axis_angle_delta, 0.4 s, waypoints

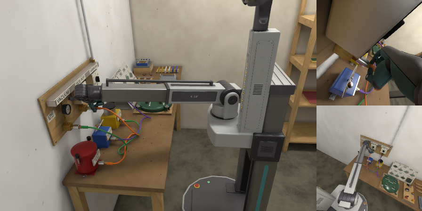R 799 114 248, -3 -13 -99, -4 -99 13, 0, tips 14 40 103, 18 61 105, 7 33 70, -8 29 64, -17 31 57. Base. Camera 216 1264 925, 16 -86 -48, -99 -15 -6

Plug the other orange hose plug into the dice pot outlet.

position: -0.3 0.1 -0.2; rotation: -0.06 0.83 0.56 0.8; thumb: 0.7 2.2 -1.7; index: 0.7 -2.7 -2.3; middle: 0.0 0.0 0.0; ring: 0.0 0.0 0.0; little: 0.0 0.0 0.1
base: 0.0 0.0 0.0
